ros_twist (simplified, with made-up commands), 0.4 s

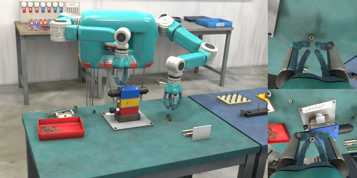R 474 -47 193, 0 -1 -100, 71 71 0, 7, tips 0 -10 122, 11 0 123, 0 11 123, -12 0 123. L 471 213 62, -2 2 -100, -100 2 2, 22, tips 0 18 123, 18 0 123, 0 -18 123, -18 0 123. Base. Camera 1977 -307 707, -92 20 -34, 19 98 5

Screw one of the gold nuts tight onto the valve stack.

right_twist: {linear: {x: -0.005, y: 0.003, z: -0.025}, angular: {x: 0.00, y: 0.00, z: 0.39}}
right_gripper: {position: 0.000}
right_thumb: {thumb_x: 0.000, thumb_y: 0.000, thumb_z: 0.000}
right_index: {index_x: 0.000, index_y: 0.000, index_z: 0.000}
right_middle: {middle_x: 0.000, middle_y: 0.000, middle_z: 0.000}
right_ring: {ring_x: 0.000, ring_y: 0.000, ring_z: 0.000}
left_twist: {linear: {x: 0.000, y: 0.000, z: 0.000}, angular: {x: 0.00, y: 0.00, z: 0.00}}
left_gripper: {position: 0.022}
left_thumb: {thumb_x: 0.000, thumb_y: 0.000, thumb_z: 0.000}
left_index: {index_x: 0.000, index_y: 0.000, index_z: 0.000}
left_middle: {middle_x: 0.000, middle_y: 0.000, middle_z: 0.000}
left_ring: {ring_x: 0.000, ring_y: 0.000, ring_z: 0.000}
cmd_vel: {linear: {x: 0.000, y: 0.000}, angular: {z: 0.000}}
